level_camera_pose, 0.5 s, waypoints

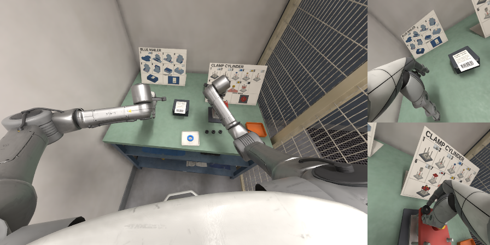R 237 618 641, -2 100 0, 52 1 85, 15, tips 15 29 134, 16 73 135, 7 47 80, -11 44 71. L -173 547 494, 0 100 0, 16 0 -99, 104, tips 9 10 133, 25 -112 135, 6 -113 135, -11 -113 131. Base. Camera 755, 0 82 58, 100 0 0
R559654410498600500552501585015t500500500i500500500m500500500r500500500 L457637373500600500516500401104t500500500i500500500m500500500r500500500 B500500500

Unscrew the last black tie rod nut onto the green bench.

R559654410500600500574500567000t501513497i502485496m500500497r500500497
